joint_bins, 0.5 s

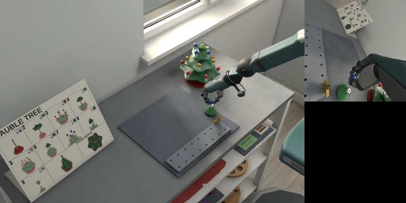R joints -25 4 128 10 -11, 476 204 128, 7 -9 -99, 83 56 0, 9, tips 15 35 124, 24 59 125, 6 59 125. Torso joints 585. Camera -146 1190 1195, 52 -52 -68, -71 -71 0

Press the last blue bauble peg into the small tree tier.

174 124 106 154 128 0 128 128 128 128 127 128 128 127 128 128
